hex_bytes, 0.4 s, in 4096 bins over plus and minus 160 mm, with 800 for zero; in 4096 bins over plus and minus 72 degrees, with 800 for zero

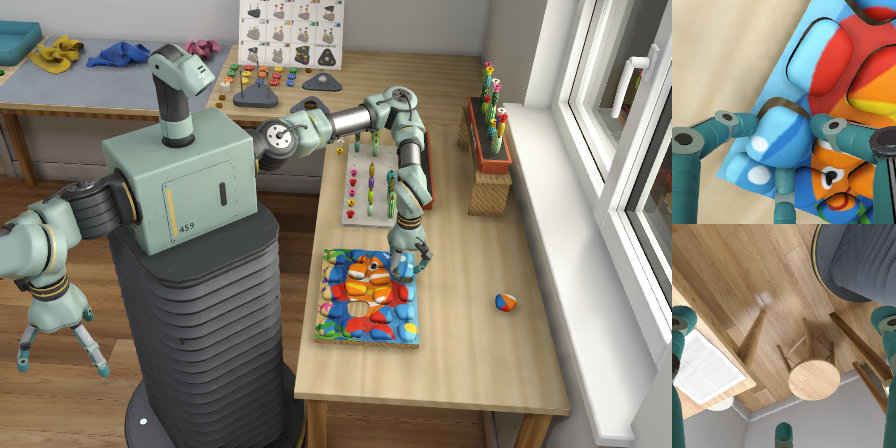R -451 919 766, 0 100 0, 89 0 45, 142, tips 0 -82 147, 71 41 147, -71 41 147. L 200 1134 1228, 0 100 0, -54 0 -84, 47, tips 0 32 146, 28 -15 146, -28 -15 146. Base. Camera 1181, 2 63 78, 100 -2 0

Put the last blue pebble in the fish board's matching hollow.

8008008008008008000008008008008008008008008008007FB7FE85C8037FC805C4E8008178068327F88187DA7E280B800800800
